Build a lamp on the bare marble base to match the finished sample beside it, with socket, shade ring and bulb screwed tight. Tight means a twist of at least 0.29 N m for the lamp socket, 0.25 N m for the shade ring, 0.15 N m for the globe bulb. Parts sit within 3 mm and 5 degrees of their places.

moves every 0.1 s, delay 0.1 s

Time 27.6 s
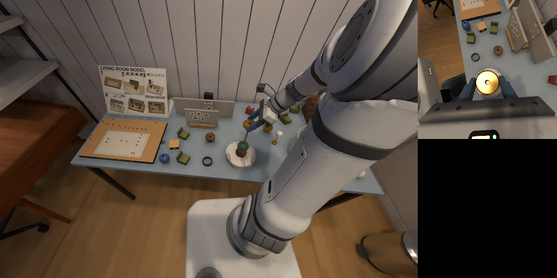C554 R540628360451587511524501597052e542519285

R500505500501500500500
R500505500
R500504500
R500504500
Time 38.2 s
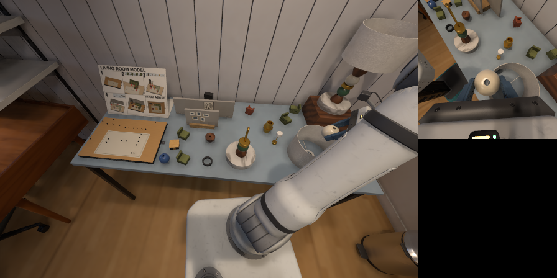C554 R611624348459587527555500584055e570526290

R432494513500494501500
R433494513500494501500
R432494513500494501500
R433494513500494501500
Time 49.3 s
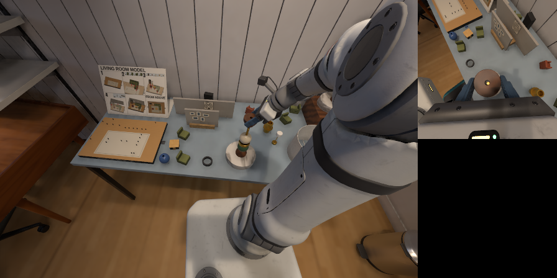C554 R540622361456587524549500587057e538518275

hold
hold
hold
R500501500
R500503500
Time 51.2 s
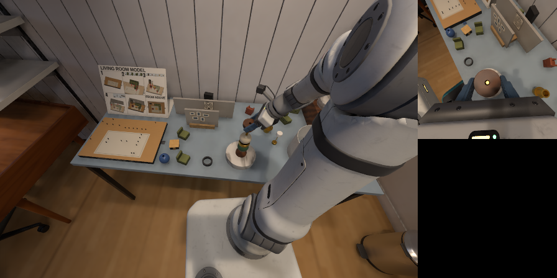C554 R540629361456587524549501587057e540519280

R500514500
R500519500
R500518500
R500514499
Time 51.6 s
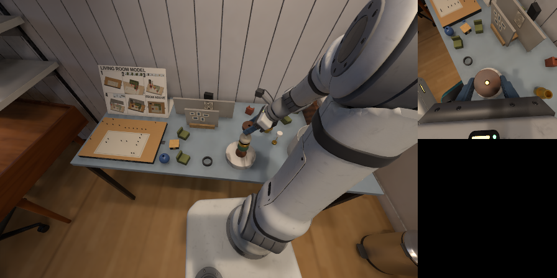C554 R540634361456587524549501587057e541519283

R500509500501500500510
R501505500
hold
hold
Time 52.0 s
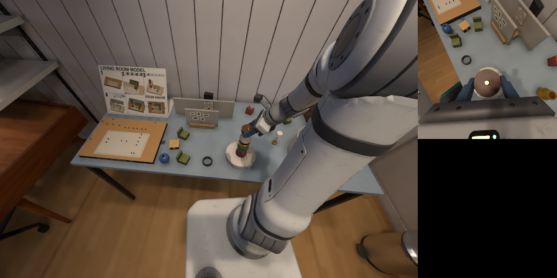C554 R540638361456586525549500587060e542520287

hold
hold
R506494496500500500513
R515489493
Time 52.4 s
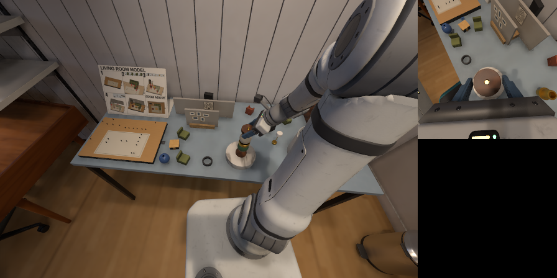C554 R540638361456586525549500587071e542520287

R531486496
R543488503499496499500
R545499517498479497500
R539510527498462493500
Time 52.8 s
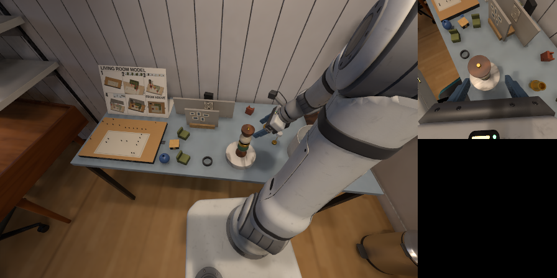C554 R554633361456587523545500589080e544520286

R531519532498453489500
R526519530499452485500
R523518528502453482500
R523517528505454482500
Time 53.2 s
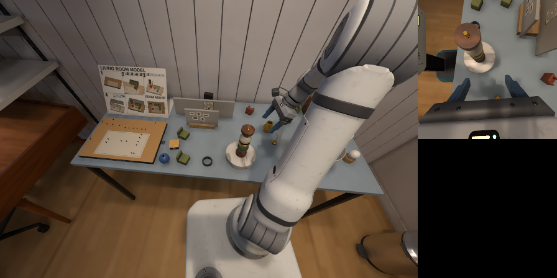C554 R566640373465594494482500598080e554527307

R522517529509454483500
R521516530511453484500
R520515532512453488500
R520516533511452492500
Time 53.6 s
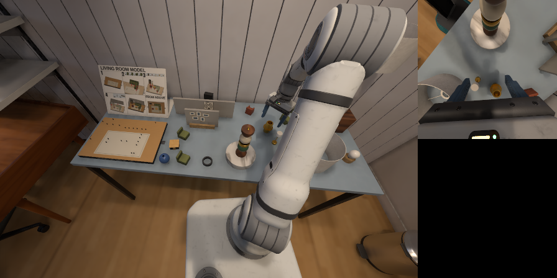C554 R575647385493599492425500566080e554533318

R520518533508451495500
R519520533504451498500
R518522531502454499500
R517524528501458500500
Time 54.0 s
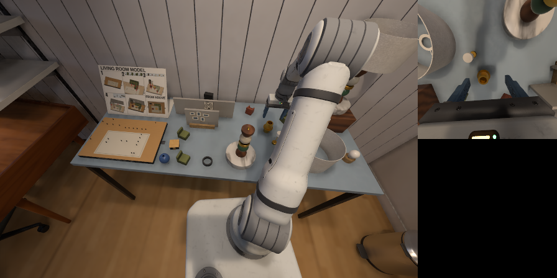C554 R583655399500600499400500503080e557539327

R513525521501466500500
R509525515501474500500
R505521508501485499500
R502515503
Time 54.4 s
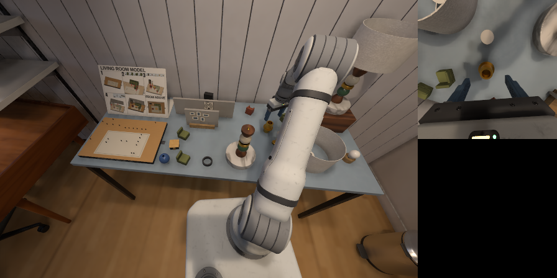C554 R587665407499600500409499459080e561549336

R500507500
hold
R500500500
hold
R500501500
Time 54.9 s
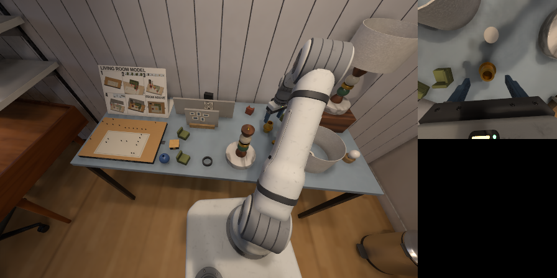C554 R588668407500600500410500457080e562551338

R500506500
R500514500
R499522499
R499528499
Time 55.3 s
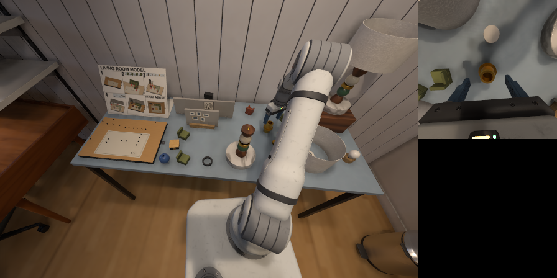C554 R588672407500600500410500457080e562552340

R500528499
R500525500
R500520500
R500515500500500500465
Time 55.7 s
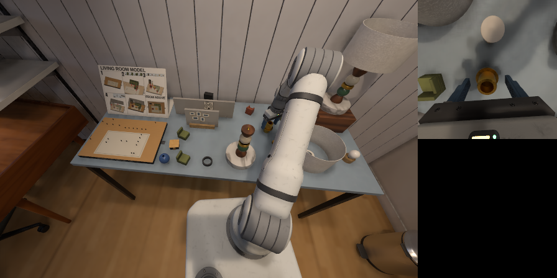C554 R587683407500600500410500457080e564558344

R500510500
R500507500
hold
hold
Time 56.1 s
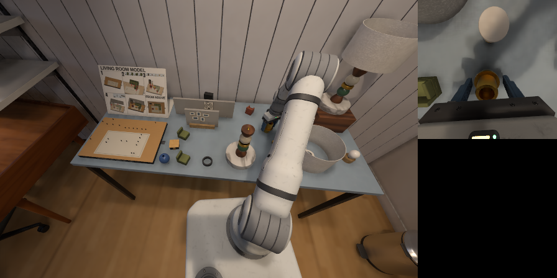C554 R587687407500600500410500457065e565561346

hold
hold
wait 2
R500491500
R499481499
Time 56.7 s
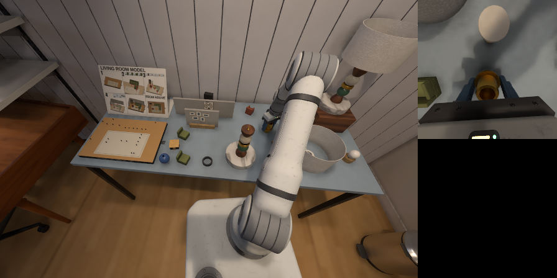C554 R587687407500600500410500457055e565561346

R496467495500499500500
R491456490500495500500
R483447482500483500500
R476445475499470500500
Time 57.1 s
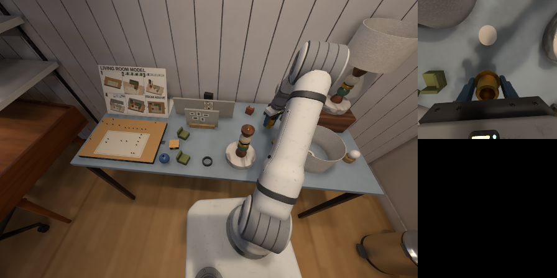C554 R585672404500600501412500453055e562553340

R471447470499460500500
R469450467499455500500
R468453467499453500500
R469455467499452500500
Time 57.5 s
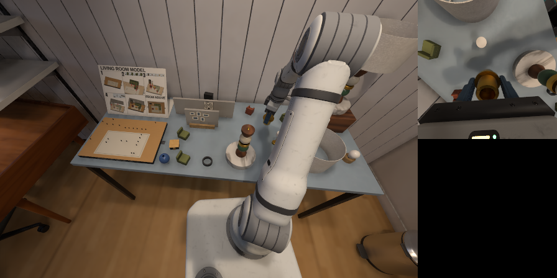C554 R574651392500600500451500413055e553536324

R470457469499452500500
R470458469500452500500
R470458469500452500500
R469458468499452500500
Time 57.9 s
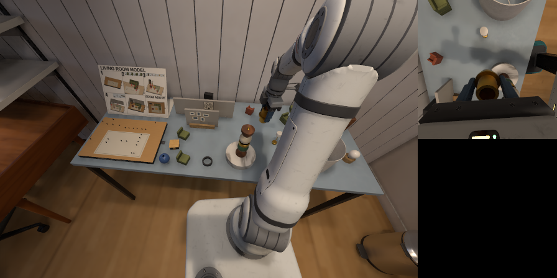C554 R562634379500600500517500401055e544525305

R468459466499453500500
R465462464499454500500
R464471463499459500500
R466485465499465500500
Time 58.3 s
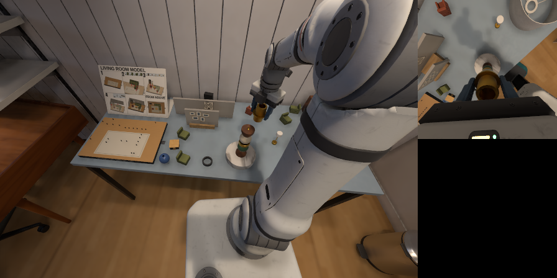C554 R548618365501600500573500432055e538519284

R474503473499474501500
R483515482500481501500
R491517492500490501500
R496513498500496500500
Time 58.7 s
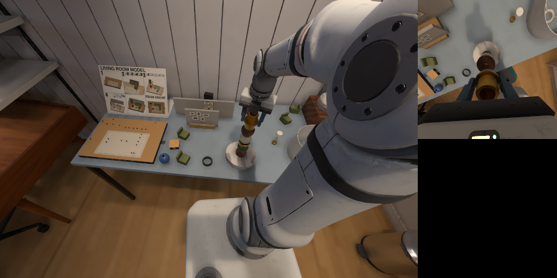C554 R539620355500600500592500460055e536518272

R499507500
hold
hold
hold
R501500501
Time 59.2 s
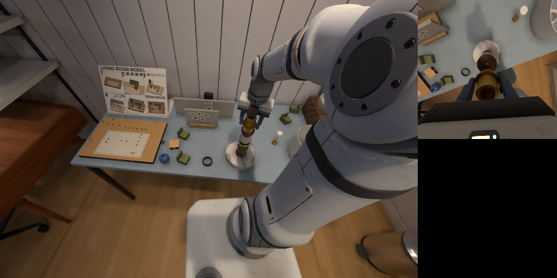C554 R539622355500600500592500462055e536518273

R502500502
R502501504
R502501505
R503501505
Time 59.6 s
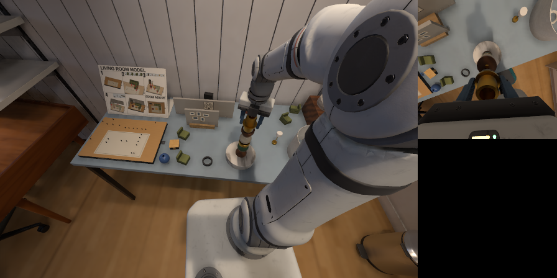C554 R539623356500600500592500462055e536518274

R503500504
R502500504
R502501504
R502501505
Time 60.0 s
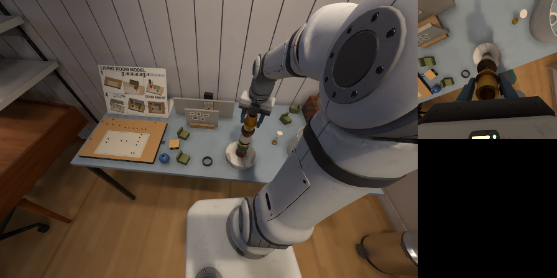C554 R540623358500600500592500462055e536518276

R502501504
R502500504
R503500504
R502502504
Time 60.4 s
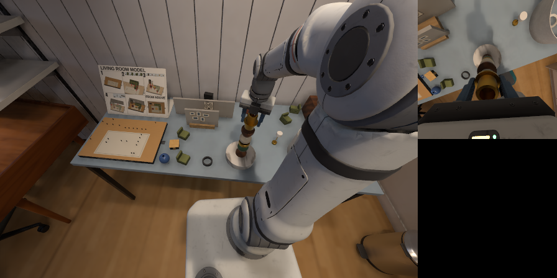C554 R541623359500600500592500462055e536518278

R501504502
R500505500
R500505499
R500506500
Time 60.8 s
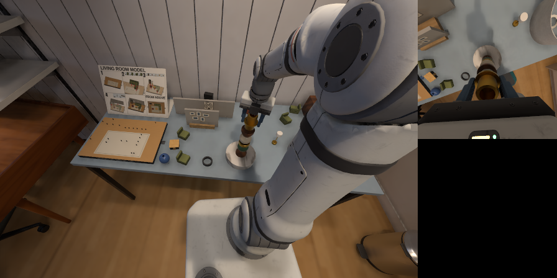C554 R542625360500600500592500462055e536519280

R500507500
R501505500
R500500500
hold
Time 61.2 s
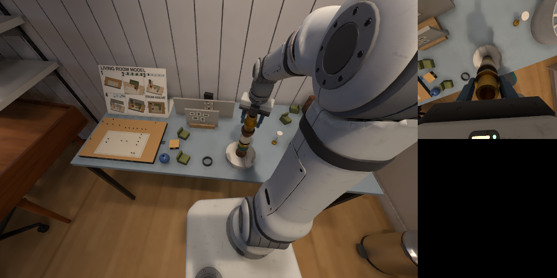C554 R541626360500600500592500461055e536519281

R501500500
hold
hold
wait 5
R500500500500522500500
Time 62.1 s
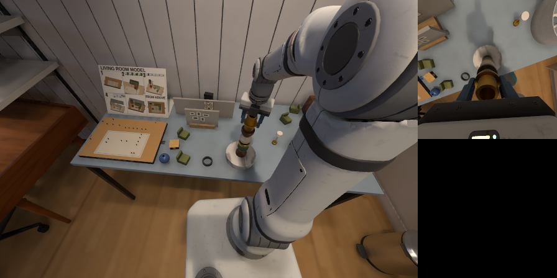C554 R541626360500600500592500461055e536519281

R500500500500545500500
R500500500500557501500
R500500500500557501500
R500500500500557501500
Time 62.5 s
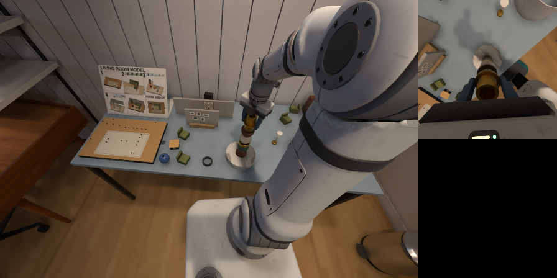C554 R541626360500600500562500422055e536519281

R500500500500558501500
R500500500500558501500
R500500500500558501500
R500500500500557500500
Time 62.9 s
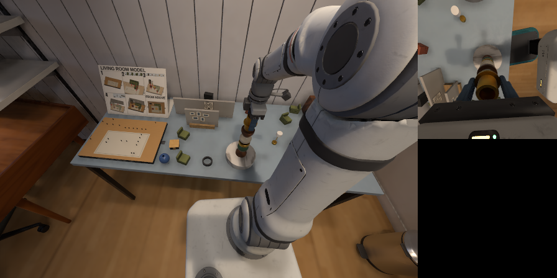C554 R541626360500600500486500401055e536519281

R500500500500557500500
R500500500500557500500
R500500500500558501500
R500500500500558501500
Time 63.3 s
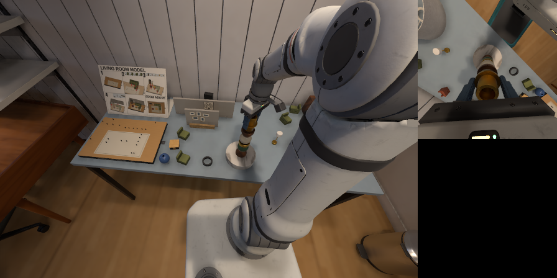C554 R541626360500600500419500442055e536519281

R500500500500558501500
R500500500500557501500
R500500500500557501500
R500500500501558501500
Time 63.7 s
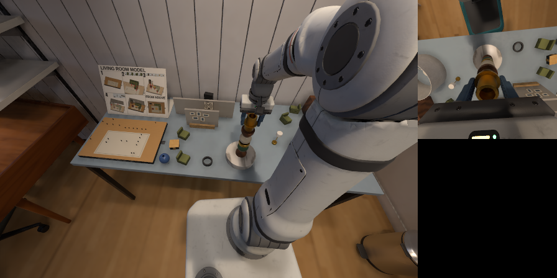C554 R541626360500600500402501519055e536519281

R500500500501558501500
R500500500501557501500
R500500500501557501500
R500500500501558501500
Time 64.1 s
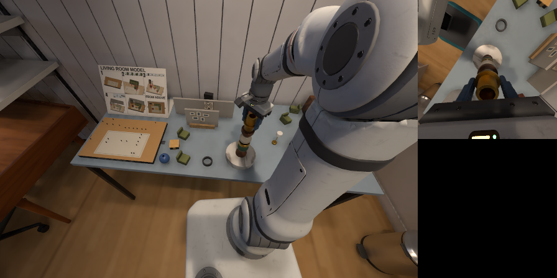C554 R541627360501600500446501584055e536519281

R500500500501558501500
R500500500501557501500
R500500500501557501500
R501500500501558500500
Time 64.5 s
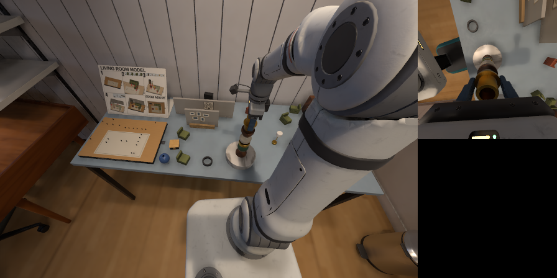C554 R541627360500600499524501597055e536519281

R501500500501558500500
R501500500501557500500
R501500500501554500500
R501500500500535500500
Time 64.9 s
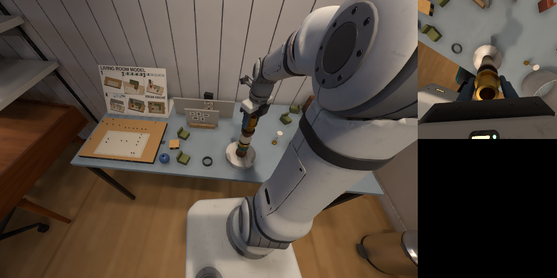C554 R541627360500600500587500549055e536519281

R501500500500514500500
hold
hold
R501500500500500500510
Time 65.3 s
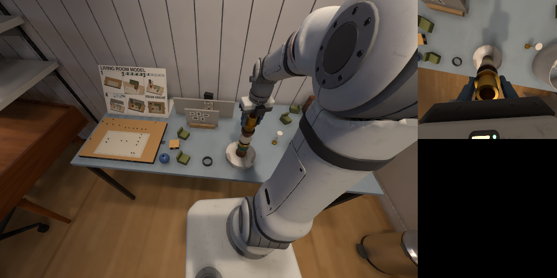C554 R541627360500600500598500519055e536519281

hold
hold
hold
R499500500500496500500
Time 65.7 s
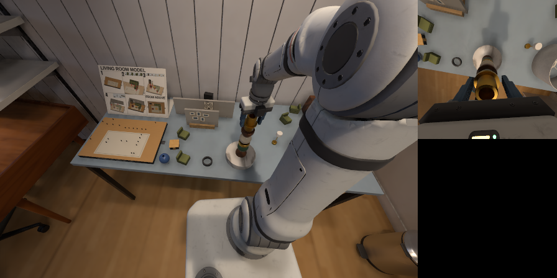C554 R542627360500600500598500519065e536519281

R499500499500478499500
R499500499500459499500
R499499500500448500500
R500499500500446500500
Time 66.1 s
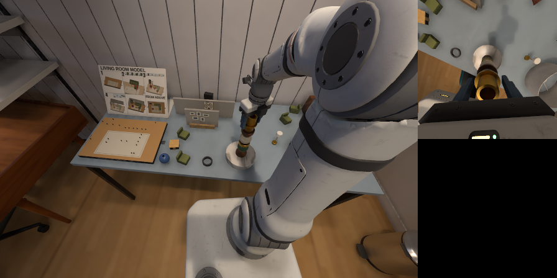C554 R541627360500600500584500554065e536519281

R500500500500446500500
R500500500500446500500
R500500500500446500500
R500500500500446499500
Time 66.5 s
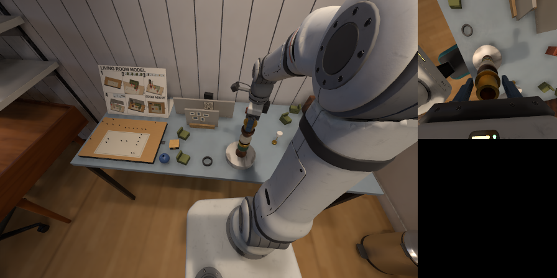C554 R541627360500600500523500597065e536519281

R500500500500446499500
R500500500500446500500
R500500500500446500500
R500500500500446500500
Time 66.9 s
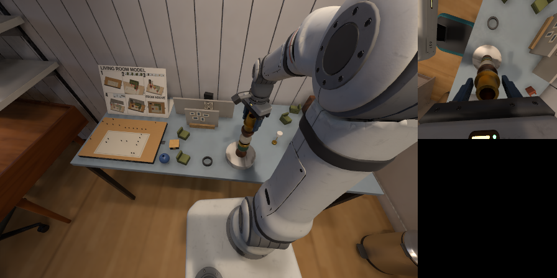C554 R541627360500600500449500586065e536519281

R500500500500446499500
R500500500500446499500
R500500500500446500500
R500499499500446500500
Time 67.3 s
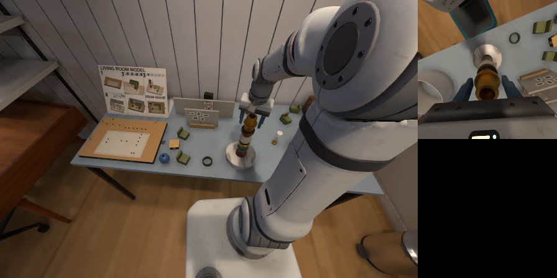C554 R541627360500600500404500526065e536519281

R500499500500446500500
R500500500500446499500
R500500500500446499500
R500500500500446499500
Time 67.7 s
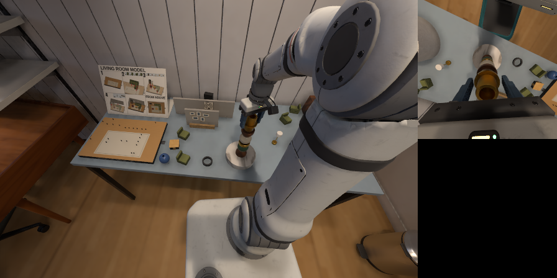C554 R541627360500600500412500452065e536519281

R500500500500446500500
R500500500500446500500
R500500500500446500500
R500499500500448499500
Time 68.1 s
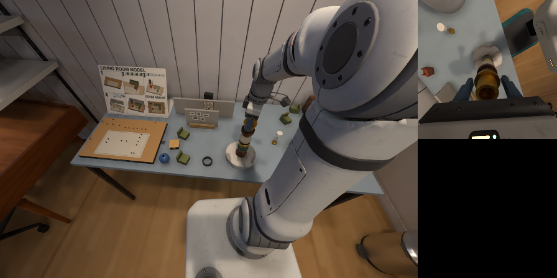C554 R541627360500600500470500405065e536519281

R500500500500460499500
R500500500500473500484
R500500500500487500500
hold
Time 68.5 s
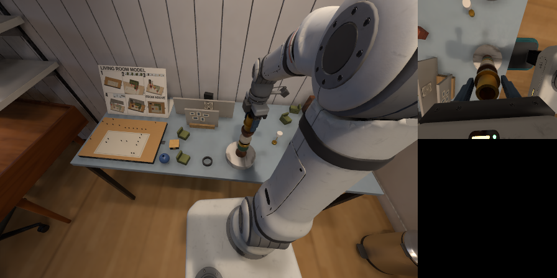C554 R541627360500600499521499402057e536519281

R500500500500503500500
R500500500500508500500
R500500500500523500492
R500500500500539501500
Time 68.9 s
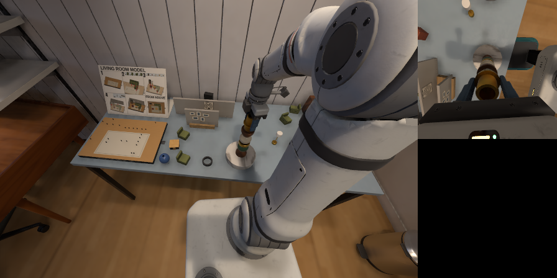C554 R541627360500600499514499401055e536519281

R500500500500550501500
R500500500500554500500
R500500500500555500500
R500500499500555500500
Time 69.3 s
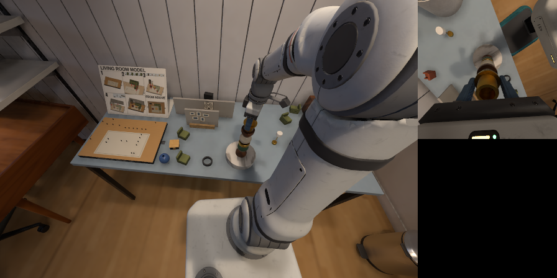C554 R541627360500600500446500416055e536519281

R500500499500556500500
R500500499500556501500
R500500499500556501500
R500500499500556501500
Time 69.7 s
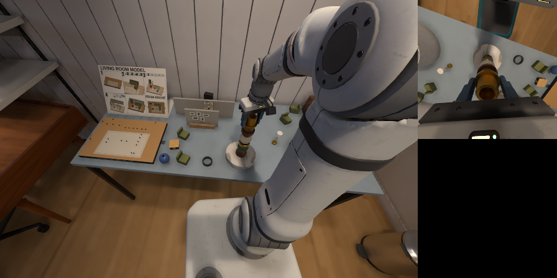C554 R541627360500600500402500478055e536519281

R500500499500556501500
R500500499500556501500
R499500499500556501500
R499500499500555501500
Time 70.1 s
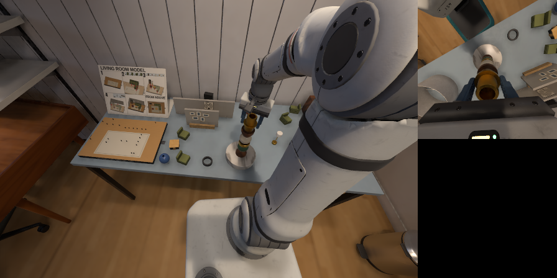C554 R541627360501600500416501554055e536519281

R499500499501555501500
R499500499501556501500
R499500499501556501500
R499500500501556501500
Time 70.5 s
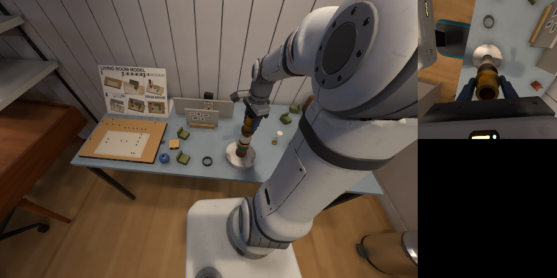C554 R541627360501600499479501598055e536519281

R499500500501556501500
R499500500501556501500
R499500500501556501500
R499500500501556500500
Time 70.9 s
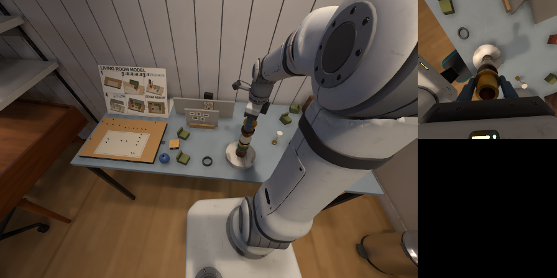C554 R541627360500600499555501584055e536519282

R499500500501556500500
R499500500501552500500
R499500500501534500500
hold
